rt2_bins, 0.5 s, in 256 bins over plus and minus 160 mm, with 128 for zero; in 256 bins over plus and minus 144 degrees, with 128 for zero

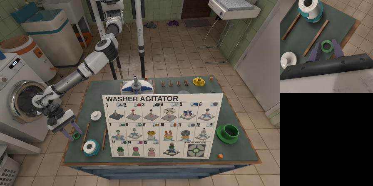R 921 -175 26, 44 43 -79, 71 -71 0, 37. Base. Camera 1147 185 627, -62 -5 -78, 0 100 -7

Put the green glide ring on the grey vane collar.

0 110 149 163 128 128 128 252 128 128 128
